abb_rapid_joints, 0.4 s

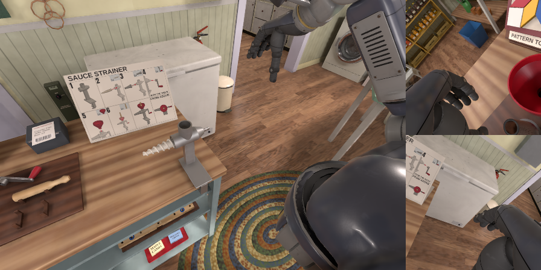R joints 84 94 -43 97 85 -96 27, 422 -407 380, 12 7 -99, 97 -23 10, 96, tips 15 -12 123, 21 106 124, 4 106 125, -13 107 122, -28 104 102. L joints 52 95 -91 60 58 -85 81, 588 507 174, 0 0 -100, -32 -95 0, 43, tips 15 -18 124, 21 -76 126, 4 -76 125, -12 -76 122, -28 -78 109. Torso joints 549. Base. Camera 94 -33 594, 61 -36 -71, -51 -86 0
T_ROB_R: MoveAbsJ [84.1,94.2,-43.0,96.9,85.5,-95.9,27.1], vmax, fine, tool0;
T_ROB_R: g_MoveTo 96.0;
T_ROB_R: Set_thumb [15.0,-12.0,123.1];
T_ROB_R: Set_index [21.1,105.6,124.2];
T_ROB_R: Set_middle [4.0,106.3,125.3];
T_ROB_R: Set_ring [-12.5,106.7,121.6];
T_ROB_R: Set_little [-28.1,104.4,102.2];
T_ROB_L: MoveAbsJ [52.4,94.6,-90.9,60.3,57.8,-84.9,80.5], vmax, fine, tool0;
T_ROB_L: g_MoveTo 42.9;
T_ROB_L: Set_thumb [14.7,-18.1,124.1];
T_ROB_L: Set_index [21.3,-75.9,125.6];
T_ROB_L: Set_middle [4.0,-76.1,125.2];
T_ROB_L: Set_ring [-12.5,-76.1,121.6];
T_ROB_L: Set_little [-28.0,-77.8,109.2];
Set_torso [549.3];
Set_base [0.0,0.0,0.0];

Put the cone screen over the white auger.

T_ROB_R: MoveAbsJ [84.1,94.3,-42.9,97.0,85.6,-96.0,27.2], vmax, fine, tool0;
T_ROB_L: MoveAbsJ [39.2,93.6,-91.3,47.8,56.4,-95.4,94.4], vmax, fine, tool0;
T_ROB_L: g_MoveTo 42.8;
T_ROB_L: Set_thumb [14.8,-17.9,124.7];
T_ROB_L: Set_middle [4.0,-75.9,125.9];
T_ROB_L: Set_ring [-12.4,-75.4,121.6];
T_ROB_L: Set_little [-27.9,-77.3,109.2];
